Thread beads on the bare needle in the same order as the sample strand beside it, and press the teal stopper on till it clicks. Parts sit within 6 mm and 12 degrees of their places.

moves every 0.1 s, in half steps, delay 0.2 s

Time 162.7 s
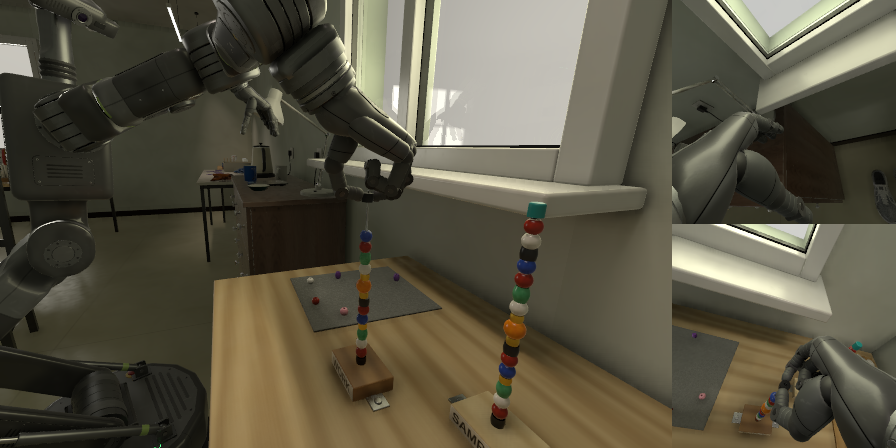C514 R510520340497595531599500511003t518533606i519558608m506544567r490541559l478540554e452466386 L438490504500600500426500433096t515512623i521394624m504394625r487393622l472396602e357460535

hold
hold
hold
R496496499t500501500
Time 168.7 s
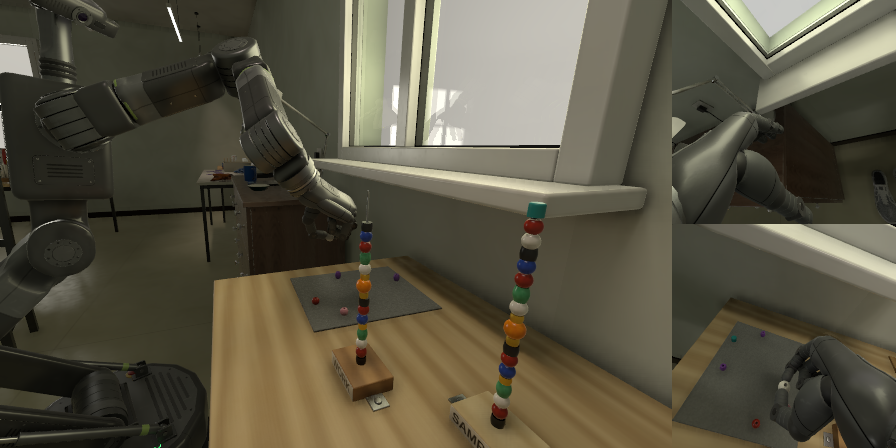C514 R499543386494595531598500519003t518533607i519558608m507545566r490542559l478541554e448460422 L438490504500600500426500433096t515512623i521394624m504394625r487393622l472396602e358460534

R526424427499508498500
R521428424500506500500
R518432421500506500500
R515436415
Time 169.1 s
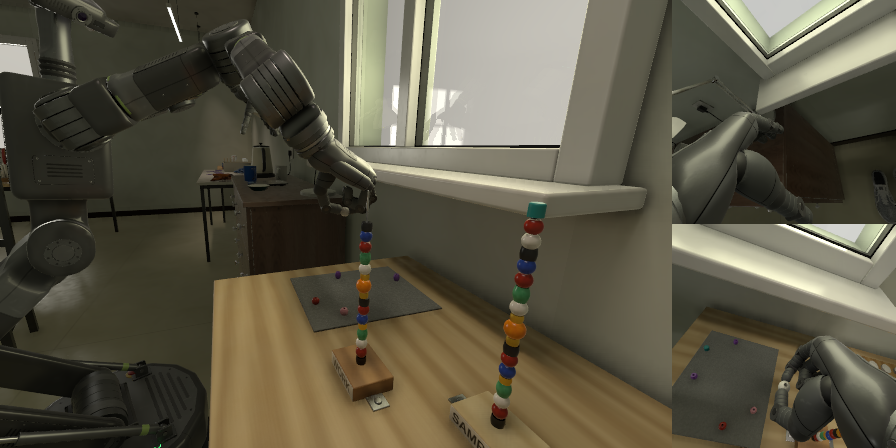C514 R505528371496595531599500514003t518533607i519558608m507545566r490542559l478541554e449456412 L438490504500600500426500433096t515512623i521394624m504394625r487393622l472396602e357460534

R511440408499504498500e497496418
R507448409e495500410
R504466422
R502484439500500500500
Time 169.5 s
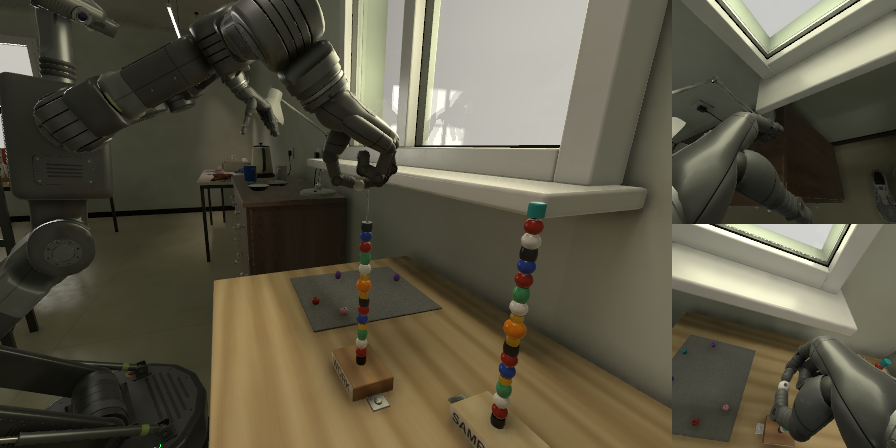C514 R509515354496595531599500511003t518533607i519558608m507545566r490542559l478541554e449455398 L438490504500600500426500433096t515512623i521394624m504394625r487393622l472396602e357460535

R500502463
R499508482
R497508497
R498500501
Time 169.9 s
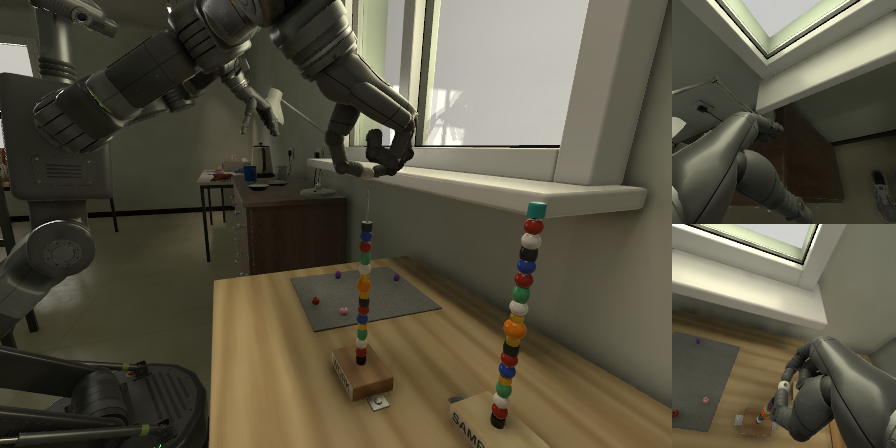C514 R510511340496595531599501511003t518533607i519558608m507545566r490542559l478541554e448457385 L438490504500600500426500433096t515512623i521394624m504394625r487393622l472396602e357460535

hold
hold
R496498501
R496502501
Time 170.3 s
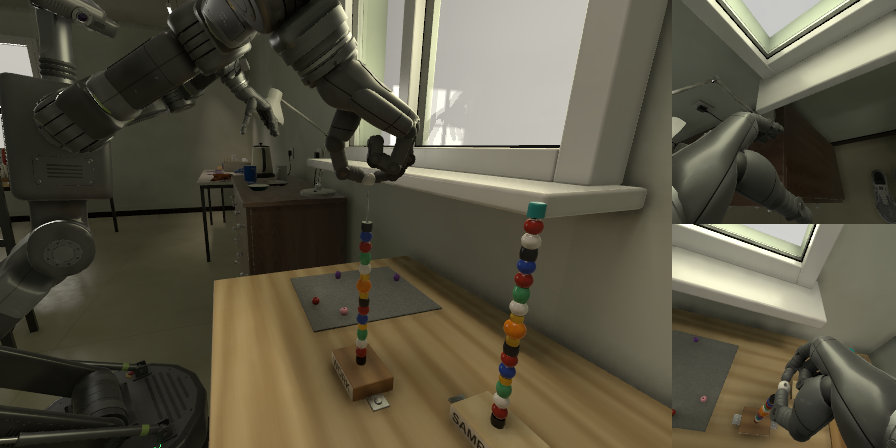C514 R510513340496595531599500511003t518533607i519558608m507545566r490542559l478541554e448458384 L438490504500600500426500433096t515512623i521394624m504394625r487393622l472396602e357460535

R498506501
R498508501
R498508501
R496506501
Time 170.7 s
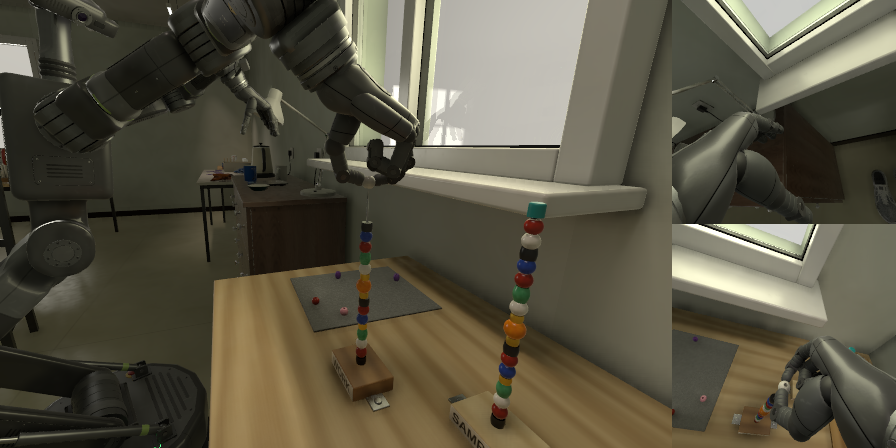C514 R510514340496595531599500510003t518533607i519558608m507545566r490542559l478541554e449458384 L438490504500600500426500433096t515512623i521394624m504394625r487393622l472396602e357460535

R496506501
hold
hold
hold
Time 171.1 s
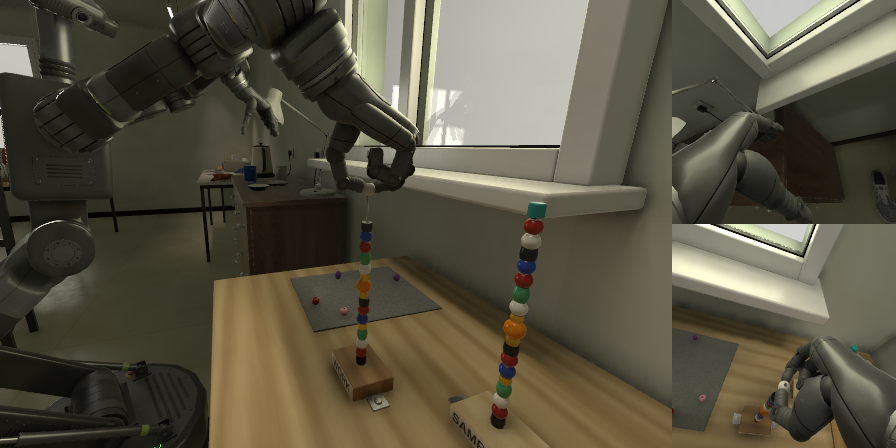C514 R511516340496595531599500511003t518533607i519558608m507545566r490542559l478541554e449459384 L438490504500600500426500433096t515512623i521394624m504394625r487393622l472396602e357460535

R498512499
R498526499
R498536499
R496532501
R496518501
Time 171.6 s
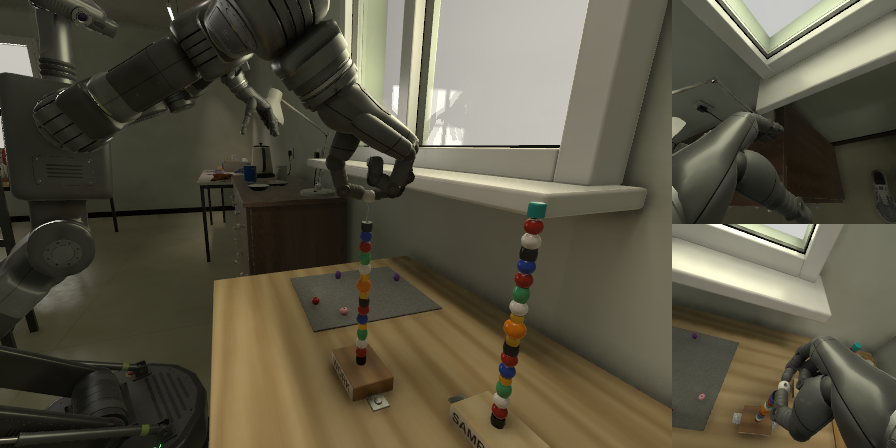C514 R511519339496595531599500511003t518533607i519558608m507545566r490542559l478541554e450461384 L438490504500600500426500433096t515512623i521394624m504394625r487393622l472396602e357460535

hold
hold
hold
hold
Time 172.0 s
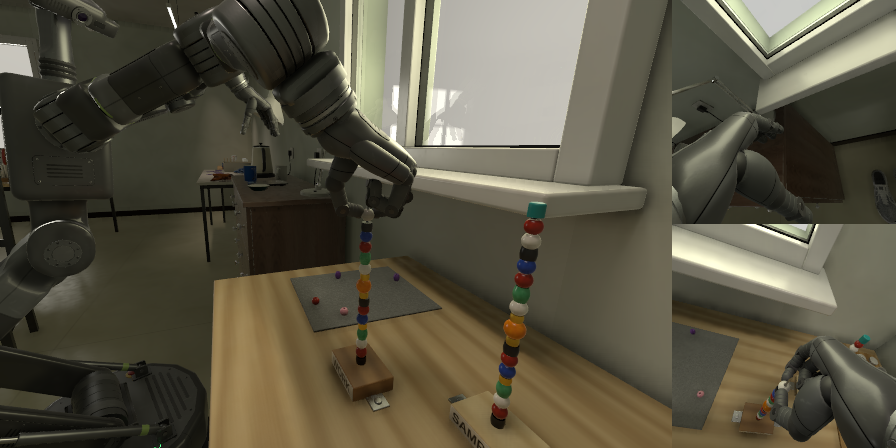C514 R511524339496595531599500510003t518533607i519558608m507545566r490542559l478541554e450463384 L438490504500600500426500433096t515512623i521394624m504394625r487393622l472396602e357460535

R498498499t499502499
R497498495t500501500i500499500
R492498477t500499500i500501500
R481502460t500498500e491506459
